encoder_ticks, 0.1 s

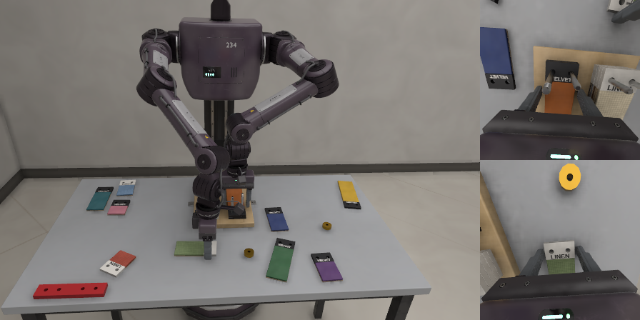R joints 81 -2 -126 44 -57 17 -122, 580 -56 853, 0 0 -100, 100 -7 0, 66. L joints 85 15 -118 96 -61 -8 -11, 405 39 881, 0 0 -100, -1 -100 0, 70. Torso joints 837. Base. Camera 1356 -55 1553, -88 10 -47, 9 100 3
2966,2024,614,2546,1396,2245,660,66,3015,2223,710,3137,1349,1959,1922,70,837,0,0,2048

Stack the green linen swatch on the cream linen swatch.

2966,2023,614,2545,1396,2246,660,32,3015,2224,710,3138,1349,1959,1921,70,837,0,0,2048
